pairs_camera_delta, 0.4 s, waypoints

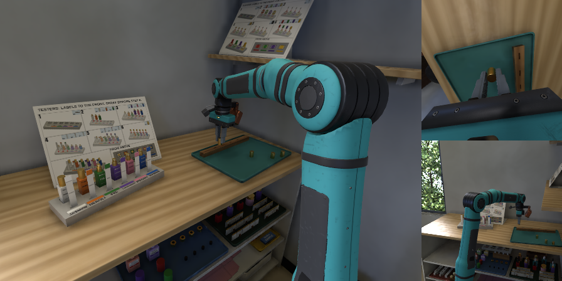R 43 -5 982, -5 92 39, -71 -30 63, 19. Camera 488, 5 -92 -38

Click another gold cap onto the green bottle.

position x=-133 y=-6 z=-90 rotation rx=-0.1 ry=-2.1 rz=-0.5 grip=-19
